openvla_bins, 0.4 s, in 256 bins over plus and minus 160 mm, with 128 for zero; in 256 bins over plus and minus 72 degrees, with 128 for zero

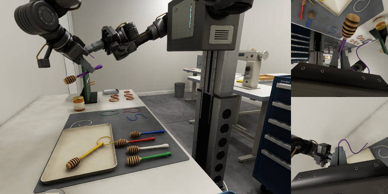R -227 -191 620, -75 50 -43, -22 42 88, 1. L -205 -104 564, 34 46 82, -73 -42 54, 9. Base. Camera 332, -1 -96 -28

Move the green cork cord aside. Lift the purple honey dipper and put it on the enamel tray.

128 133 125 128 128 128 0 124 127 126 129 128 127 0 128 128 128
